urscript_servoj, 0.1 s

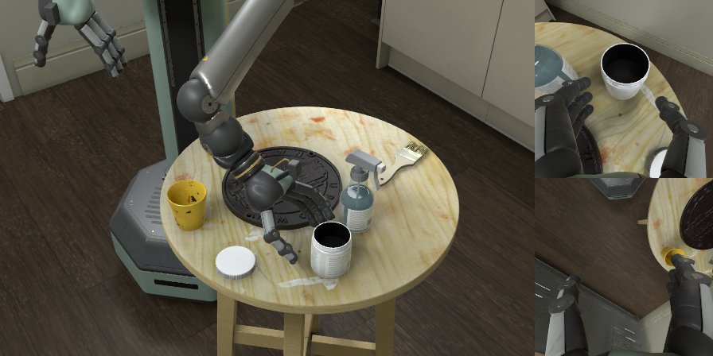R joints 133 -2 -121 75 -71 49 73, 560 14 1064, 0 0 -100, 0 100 0, 126, tips 0 -75 145, 23 74 147, 0 74 147, -23 74 147. L joints 95 26 -125 65 -78 -26 -66, 681 444 815, 25 68 -69, 94 -34 0, 93, tips 0 57 145, 23 -54 147, 0 -54 147, -23 -54 147. Torso joints 649. Camera 1511 543 1655, -75 -15 -65, -18 98 -2
servoj([2.3127, -0.0307, -2.1130, 1.3123, -1.2421, 0.8529, 1.2763]) # right
rq_move(0) # right
set_thumb([0.000, -0.075, 0.145]) # right
set_index([0.023, 0.074, 0.147]) # right
set_middle([0.000, 0.074, 0.147]) # right
set_ring([-0.023, 0.074, 0.147]) # right
servoj([1.6496, 0.4541, -2.1854, 1.1357, -1.3688, -0.4516, -1.1563]) # left
rq_move(67) # left
set_thumb([0.000, 0.057, 0.145]) # left
set_index([0.023, -0.054, 0.147]) # left
set_middle([0.000, -0.054, 0.147]) # left
set_ring([-0.023, -0.054, 0.147]) # left
set_torso([0.649])

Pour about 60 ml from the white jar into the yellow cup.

servoj([2.3129, -0.0294, -2.1127, 1.3137, -1.2422, 0.8524, 1.2766]) # right
servoj([1.6274, 0.4683, -2.2021, 1.0681, -1.2969, -0.4471, -1.2334]) # left
rq_move(66) # left
